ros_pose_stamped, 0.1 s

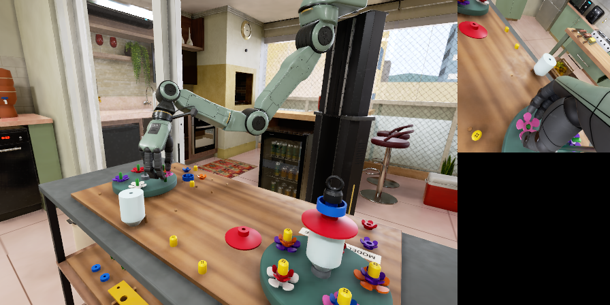R 687 83 82, -10 -15 -98, 57 80 -18, 34, tips 18 28 149, 31 82 150, 8 81 150, -13 51 69. Base. Camera 725 826 345, -33 -91 -26, -94 33 3
pose: {position: {x: 0.6870, y: 0.0827, z: 0.0819}, orientation: {x: -0.301, y: -0.949, z: 0.086, w: 0.027}}
gripper: {position: 0.0345}
thumb: {thumb_x: 0.0185, thumb_y: 0.0280, thumb_z: 0.1486}
index: {index_x: 0.0310, index_y: 0.0817, index_z: 0.1498}
middle: {middle_x: 0.0080, middle_y: 0.0814, middle_z: 0.1497}
ring: {ring_x: -0.0134, ring_y: 0.0506, ring_z: 0.0692}
base: {forward: 0.0000, left: 0.0000, turn_left: 0.000}

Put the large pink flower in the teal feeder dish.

pose: {position: {x: 0.6871, y: 0.0827, z: 0.0703}, orientation: {x: -0.301, y: -0.949, z: 0.086, w: 0.026}}
gripper: {position: 0.0200}
thumb: {thumb_x: 0.0191, thumb_y: 0.0348, thumb_z: 0.1472}
index: {index_x: 0.0304, index_y: 0.0796, index_z: 0.1500}
middle: {middle_x: 0.0079, middle_y: 0.0787, middle_z: 0.1489}
ring: {ring_x: -0.0134, ring_y: 0.0507, ring_z: 0.0691}
base: {forward: 0.0001, left: 0.0000, turn_left: 0.000}
